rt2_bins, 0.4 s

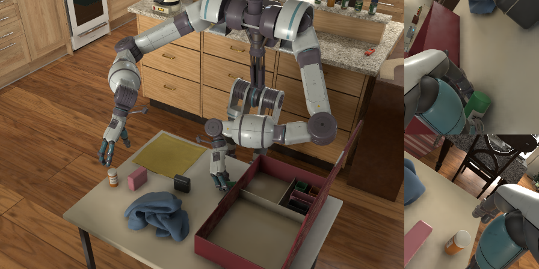R 749 -269 150, 0 0 -100, 100 0 0, 119, tips 21 -14 152, 30 130 154, 6 130 155. L 553 160 27, -14 39 -91, -94 -34 0, 28, tips 21 -31 153, 30 -83 154, 5 -76 154. Base. Camera 1819 787 1360, -69 -41 -60, -52 86 1

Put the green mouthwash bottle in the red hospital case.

0 128 128 128 128 128 128 0 128 128 128 128 128 128 128 128 128 128 126 129 128 128 128 227 128 128 128 128 128 128 128 128 128 128 128 128
